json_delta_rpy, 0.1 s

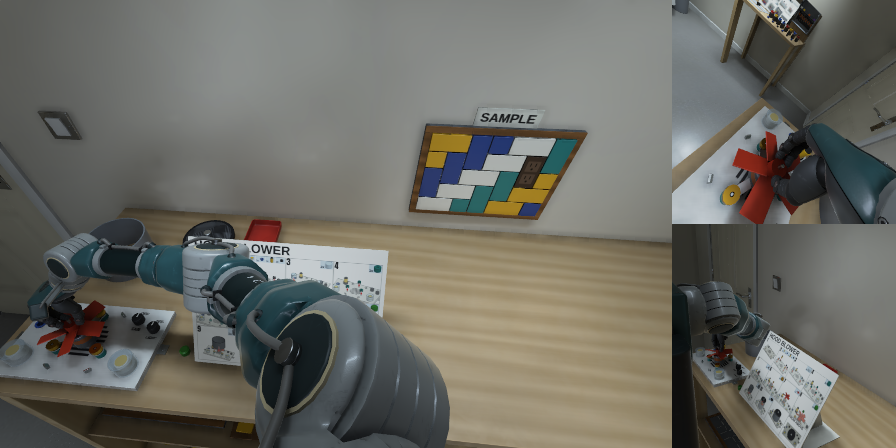R 697 -392 980, 2 1 -100, 99 14 2, 20, tips 15 30 124, 24 66 125, 6 63 125, -11 43 56, -22 42 51. Base. Head -83 43. Camera 65 -88 1629, 9 -73 -68, -99 -12 0

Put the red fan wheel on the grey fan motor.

{"arm": {"grip": 0.23, "index": {"index_x": -0.7, "index_y": 1.3, "index_z": 0.2}, "middle": {"middle_x": 0.0, "middle_y": 1.2, "middle_z": 0.3}}}
